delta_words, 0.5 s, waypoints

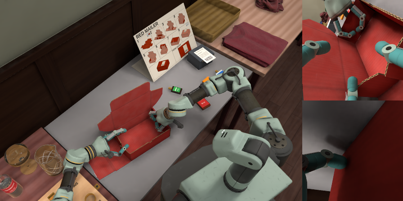R 27 1160 716, -36 90 26, -81 -16 -57, 16, tips 0 -17 131, 7 11 131, -13 10 131. L -138 1077 581, 77 26 58, 41 51 -76, 74, tips 0 46 146, 39 -23 147, -38 -22 147. Base. Camera 1185, 0 81 59, 100 0 0

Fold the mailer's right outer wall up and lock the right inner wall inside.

R right 7 up 4 near 13 tipnear 16 ccw 4 tipright 3 close 1t500502499i500501501m500499499 L right 2 down 10 near 1 tipnear 1 tipright 1 open 11t500504500i500500500m481507499 B500500500
